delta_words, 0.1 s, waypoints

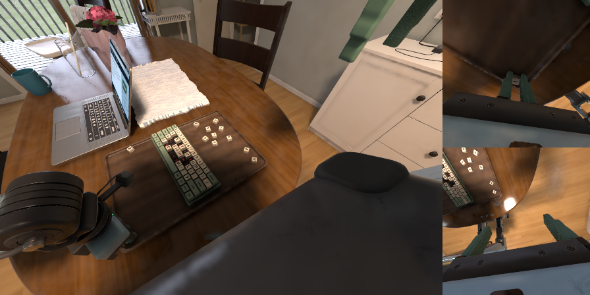R 238 83 266, 0 100 0, 88 0 48, 110. L -222 401 52, 0 100 0, 81 0 -58, 16. Base. Camera 428, 0 79 61, 100 0 0

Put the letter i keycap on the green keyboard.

R right 0 L up 16 away 1 ccw 1 close 6 B500500500
